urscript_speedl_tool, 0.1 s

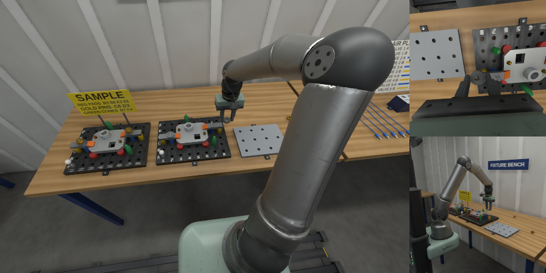R 99 523 524, 0 100 0, -99 0 -12, 35. Base. Camera 665, 0 78 63, 100 0 0

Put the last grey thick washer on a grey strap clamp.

speedl(in_tool([-0.103, 0.191, 0.038, 0.00, 0.00, 0.00]), a=5)
rq_move(197)
set_base([0.000, 0.000, 0.00])
